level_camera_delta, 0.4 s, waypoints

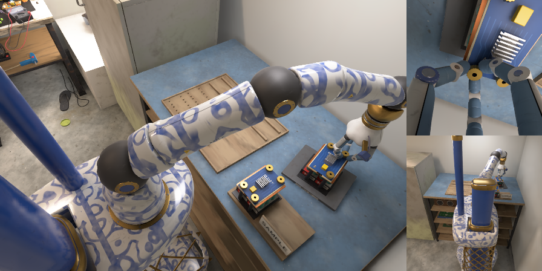R 446 638 430, -1 100 0, -59 -1 81, 16, tips 0 -15 146, 14 7 146, -14 9 147. Base. Camera 1597, 1 79 61, 100 -2 0

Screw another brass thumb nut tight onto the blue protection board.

R501499500498602500485t500508496i489497495m511493494 B500500500
